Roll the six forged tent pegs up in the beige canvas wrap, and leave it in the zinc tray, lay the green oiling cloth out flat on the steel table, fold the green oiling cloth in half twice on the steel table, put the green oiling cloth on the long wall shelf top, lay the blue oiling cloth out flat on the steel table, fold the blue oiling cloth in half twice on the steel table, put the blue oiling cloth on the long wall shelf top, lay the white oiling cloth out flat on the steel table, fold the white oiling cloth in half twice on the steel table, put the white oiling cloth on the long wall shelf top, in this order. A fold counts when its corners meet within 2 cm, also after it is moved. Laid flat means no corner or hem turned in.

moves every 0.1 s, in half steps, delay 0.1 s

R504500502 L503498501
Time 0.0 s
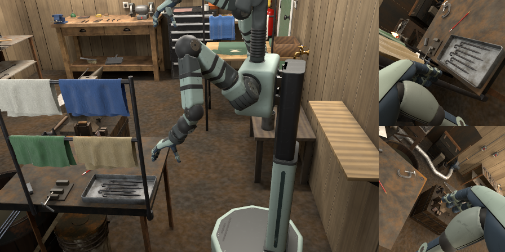C528 R470573625499600500405499532081t513490603i518589604m503590605r489590602e556560629 L470683523500600501595501468081t513510603i518411604m503411605r489410602e497575533

B501498501
B504492502
B509485505
R503500510 B514477507
B519469510
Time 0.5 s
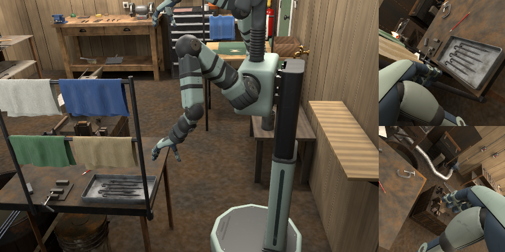C528 R469572628499600501405499531081t513490603i518589604m503590605r489590602e555560632 L470683526500600501595501469081t513510603i518411604m503411605r489410602e497575536

B522463512
B526457514
B529452515
B532447516
B534444517
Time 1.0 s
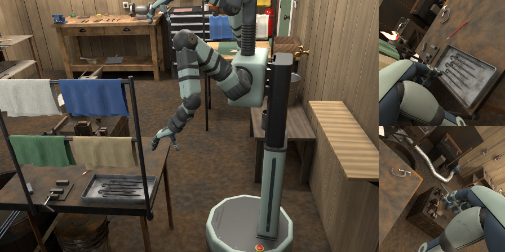C528 R460573651499600500403499526081t513490603i518589604m503590605r489590602e546560661 L467683549500600501597501474081t513510603i518411604m503411605r489410602e493575561

B535442518
B536440519
B537439520
B537440520
B536441519
